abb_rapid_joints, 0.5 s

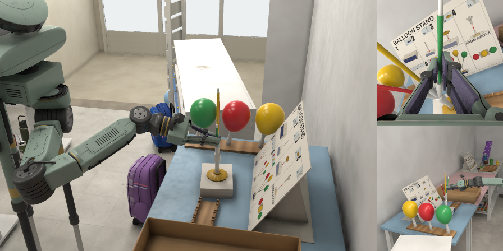R joints 71 86 -77 131 -148 55 95, 812 1 223, 95 18 -24, 4 -87 -49, 6. Torso joints 619. Base. Camera 1059 -1065 877, -26 83 -48, 96 29 -2
MoveAbsJ [71.5,86.3,-77.0,131.3,-147.6,55.4,94.7], vmax, fine, tool0;
g_MoveTo 6.3;
Set_torso [619.5];
Set_base [0.0,0.0,0.0];

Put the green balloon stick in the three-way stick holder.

MoveAbsJ [71.5,86.5,-77.0,131.3,-147.0,55.6,94.6], vmax, fine, tool0;
g_MoveTo 23.5;
